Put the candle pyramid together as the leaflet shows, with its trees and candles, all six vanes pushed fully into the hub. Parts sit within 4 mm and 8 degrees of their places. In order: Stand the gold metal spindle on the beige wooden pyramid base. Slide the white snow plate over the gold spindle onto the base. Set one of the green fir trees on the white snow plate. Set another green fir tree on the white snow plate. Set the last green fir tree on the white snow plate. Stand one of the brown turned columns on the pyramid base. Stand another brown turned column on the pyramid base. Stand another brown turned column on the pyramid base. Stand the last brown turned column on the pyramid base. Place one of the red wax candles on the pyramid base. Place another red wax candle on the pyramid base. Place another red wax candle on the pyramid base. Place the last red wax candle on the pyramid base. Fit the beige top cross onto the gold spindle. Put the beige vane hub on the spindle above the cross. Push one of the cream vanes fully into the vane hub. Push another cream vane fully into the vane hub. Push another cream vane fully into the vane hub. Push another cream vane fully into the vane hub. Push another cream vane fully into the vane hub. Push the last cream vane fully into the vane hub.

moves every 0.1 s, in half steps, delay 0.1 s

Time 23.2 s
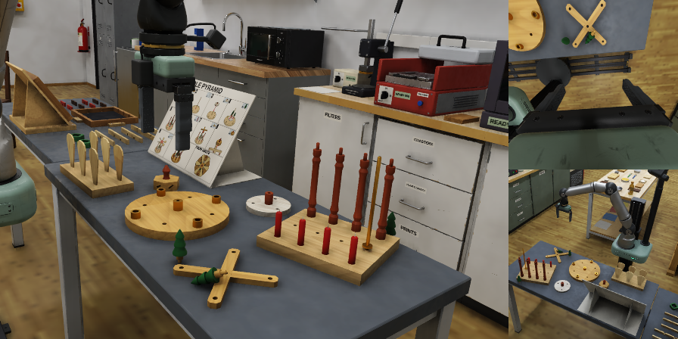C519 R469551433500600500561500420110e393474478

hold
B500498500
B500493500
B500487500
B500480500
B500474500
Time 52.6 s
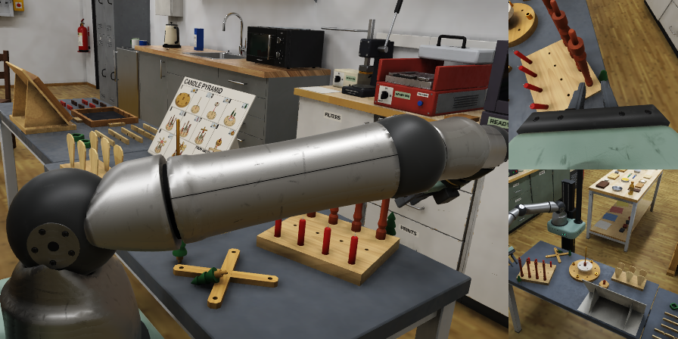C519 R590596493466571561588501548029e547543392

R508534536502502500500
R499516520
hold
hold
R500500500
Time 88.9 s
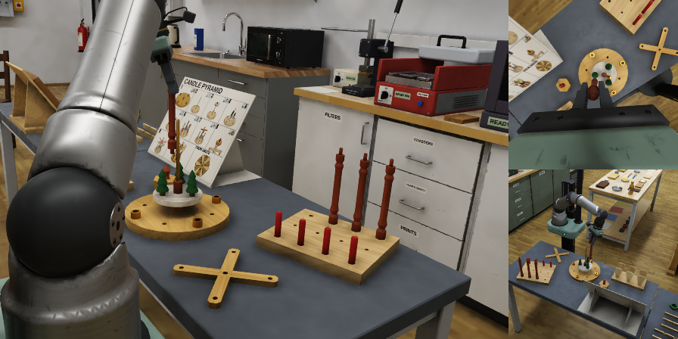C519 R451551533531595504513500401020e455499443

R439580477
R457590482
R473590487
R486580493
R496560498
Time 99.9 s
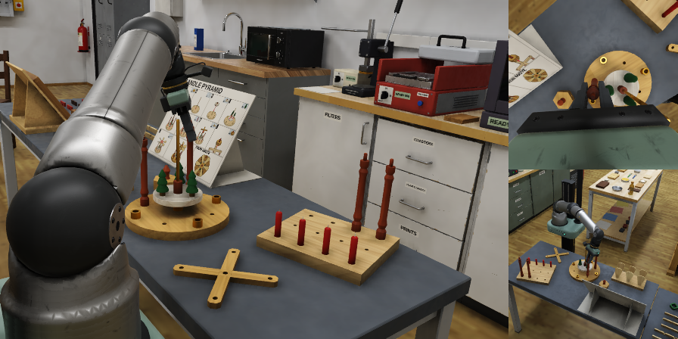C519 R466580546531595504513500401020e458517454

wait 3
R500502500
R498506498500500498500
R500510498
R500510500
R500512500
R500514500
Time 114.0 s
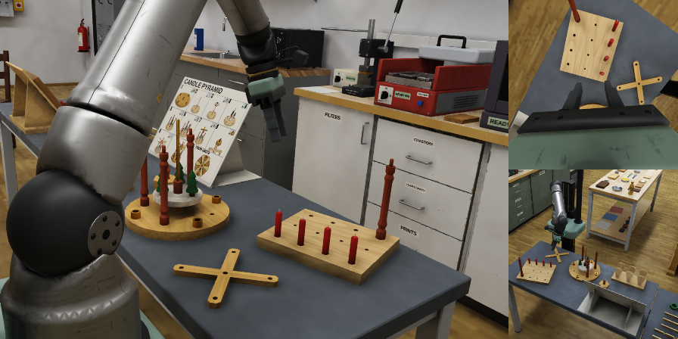C519 R521565500530595491472500404043e481482421

R608502494500506500500
R604502496500506500500
R604502496502508498500
R606504494502508498500
R604506494500506500500
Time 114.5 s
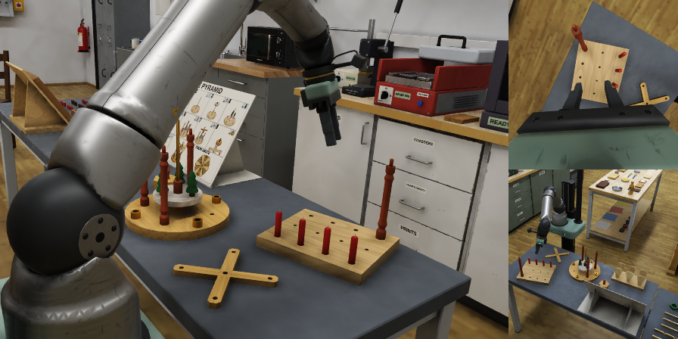C519 R553565499529595490465500406043e497493425

R602512496500506500500
R594514495500506500500
R572516494
R546518497
R520510499
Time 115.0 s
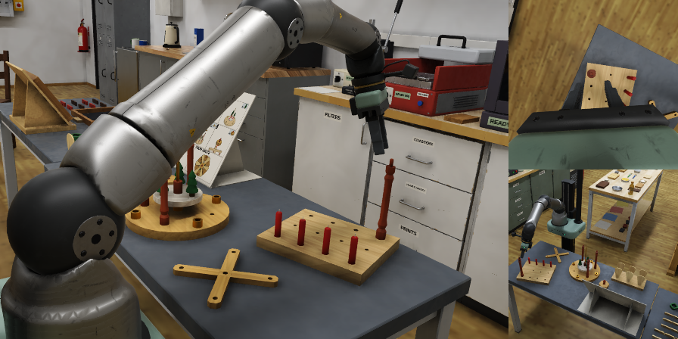C519 R575569498528595488462500408043e508507430

R508504500
hold
hold
hold
R504516498
R510536493
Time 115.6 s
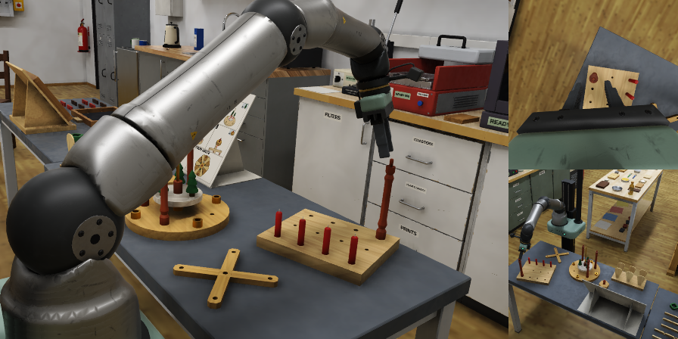C519 R576570497528595488462500408043e509508430

R516548491500502500500
R516548493
R514546495
R512538495
R506520498
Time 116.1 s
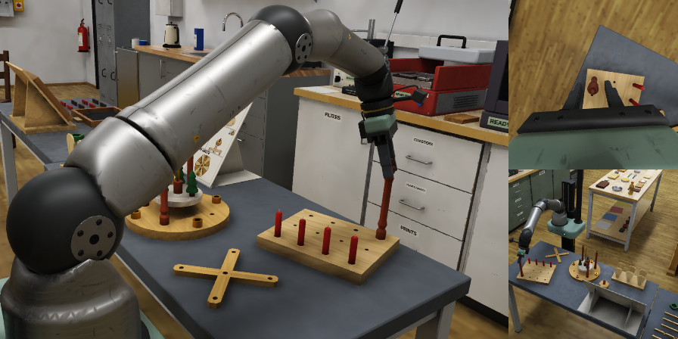C519 R580582496528595488461500408043e512511430

hold
R500500500
R500500500500500498460
R500500500500500498460
R500500500500500500463
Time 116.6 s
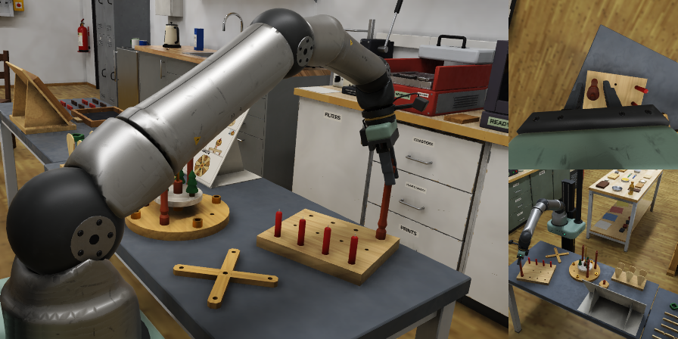C519 R580584495529595488461500408020e512511430

hold
hold
hold
R500482500
R494464500
R474460505
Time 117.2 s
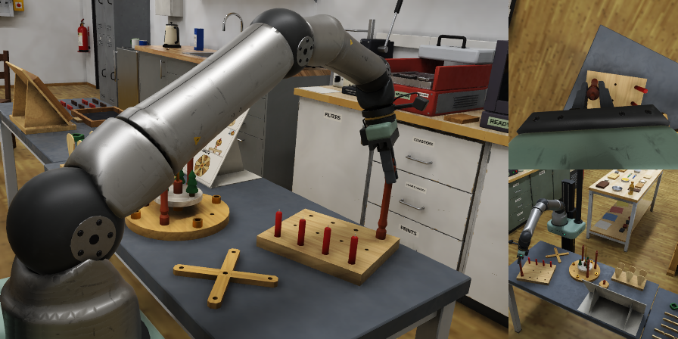C519 R581583495529595488461500408020e512511430

R451468513e478468493
R423476520
R405480523
R395484526
R395490526
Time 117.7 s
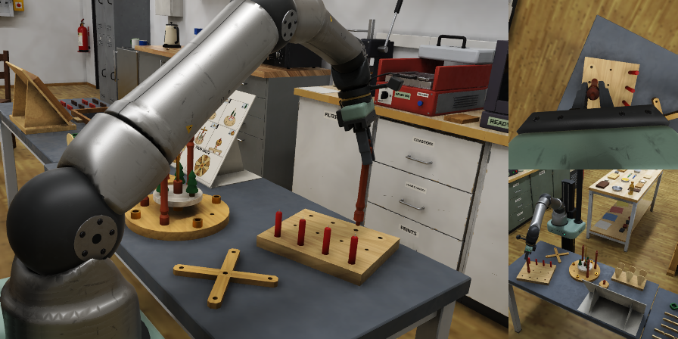C519 R562574500529595488461501408020e501499429

R393492526
R393494526
R395496526
R395498526
R393500526e460490508
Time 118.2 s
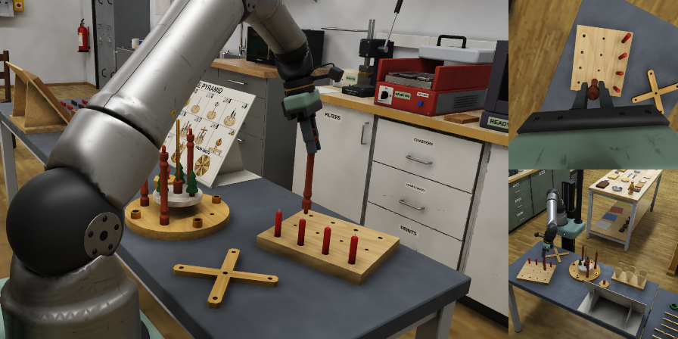C519 R533572507529595488461500408020e487493431

R393500526e462494510
R395502526
R395506526
R395508526
R395512526
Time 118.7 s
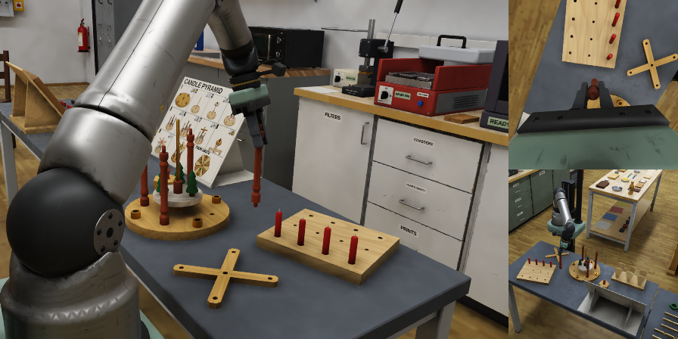C519 R504573514529595488461500408020e476493435

R403516523
R419520520
R451524513
R478524505
R494514500
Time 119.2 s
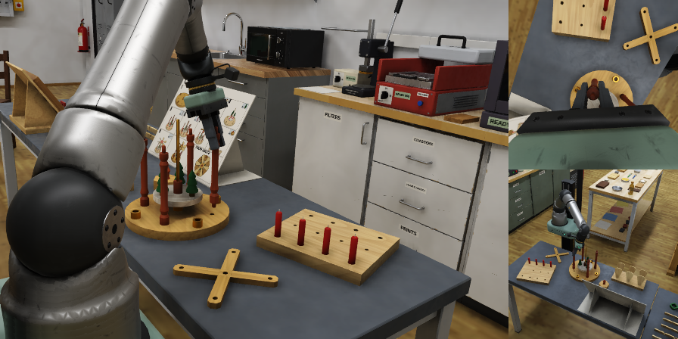C519 R483578519529595488461500408020e468496440

R498504500
hold
hold
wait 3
R500504500500500498500
R500506498
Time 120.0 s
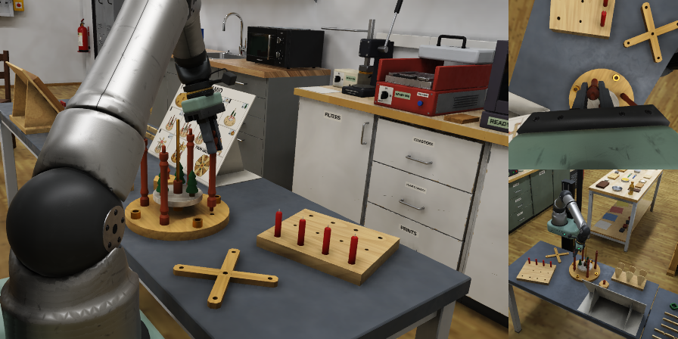C519 R483580519529595488461500408020e468496440

R500510498
R502510500
R500512500
R500514500
R500516500
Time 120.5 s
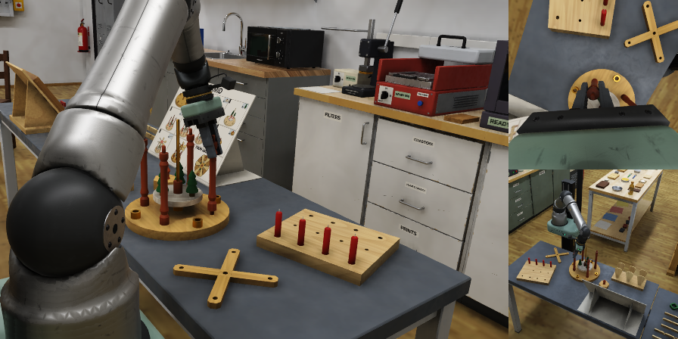C519 R483583519530595488461501408020e468497441

R500518500
hold
hold
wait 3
R500502500500500500517
hold
